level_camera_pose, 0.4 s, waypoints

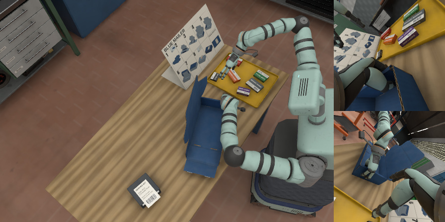R 202 1256 912, -19 98 -9, -69 -20 -70, 81, tips 13 -10 103, 18 90 104, 3 90 105. L 179 1383 787, -10 99 1, 1 2 -100, 5, tips 13 -28 104, 20 -44 105, 4 -49 104. Base. Camera 1423, -9 87 48, 99 10 0
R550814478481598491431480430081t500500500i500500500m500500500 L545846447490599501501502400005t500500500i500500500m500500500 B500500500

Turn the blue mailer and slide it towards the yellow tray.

R551814478 L545846447490599502501502400000t506475489i496517492m500508496
